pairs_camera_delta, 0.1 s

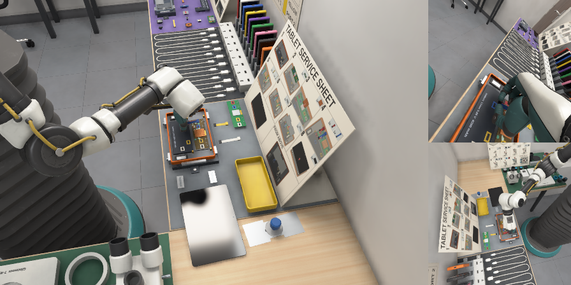R -97 -54 1014, 2 64 77, -18 -76 63, 2, tips 17 34 106, 18 57 108, 7 45 63, -10 42 56, -22 42 51. Base. Camera 1541, -2 -64 -77

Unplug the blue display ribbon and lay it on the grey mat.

position x=+14 y=-1 z=-3 grip=-2 thumb thumb_x=+1 thumb_y=+6 thumb_z=-4 index index_x=+1 index_y=-8 index_z=-4 middle middle_x=+0 middle_y=+0 middle_z=+0 ring ring_x=-1 ring_y=+0 ring_z=+1 little little_x=+0 little_y=+0 little_z=+0
